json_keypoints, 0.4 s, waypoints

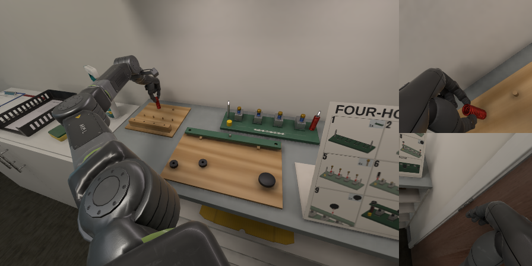R 346 -362 312, 0 0 -100, 100 0 0, 96, tips 15 -12 123, 21 106 124, 4 106 125, -13 107 122, -28 104 102. L 213 861 67, 0 0 -100, -73 -68 0, 8, tips 15 -29 124, 16 -60 125, 6 -44 72, -10 -40 64, -21 -39 58. Base. Head 62 39. Camera 70 77 492, 31 68 -66, 88 -47 -7
{"right": {"points": [346.1, -361.6, 432.2, 288.1, -361.6, 312.2, 404.1, -361.6, 312.3], "thumb": [15.0, -12.0, 123.1], "index": [21.1, 105.6, 124.2], "middle": [3.9, 106.2, 125.3], "ring": [-12.5, 106.7, 121.6], "little": [-28.2, 104.4, 102.2]}, "left": {"points": [212.6, 860.4, 187.5, 202.8, 851.2, 67.4, 223.2, 870.2, 67.5], "thumb": [15.0, -28.8, 124.1], "index": [15.7, -59.7, 124.7], "middle": [6.1, -43.6, 72.4], "ring": [-9.8, -40.4, 64.3], "little": [-21.2, -39.4, 58.1]}, "base": [0.0, 0.0, 0.000], "head": [1.085, 0.684]}

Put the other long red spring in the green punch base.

{"right": {"points": [346.3, -362.0, 432.1, 288.3, -361.9, 312.1, 404.3, -361.9, 312.1]}, "left": {"points": [218.1, 855.2, 210.1, 211.2, 848.6, 90.1, 225.9, 862.2, 90.2], "thumb": [15.7, -34.6, 122.6], "index": [16.4, -55.2, 123.2], "middle": [6.1, -43.7, 68.4], "ring": [-9.8, -40.4, 60.5], "little": [-21.0, -39.5, 54.6]}, "base": [-0.1, 0.1, 0.000], "head": [1.082, 0.683]}
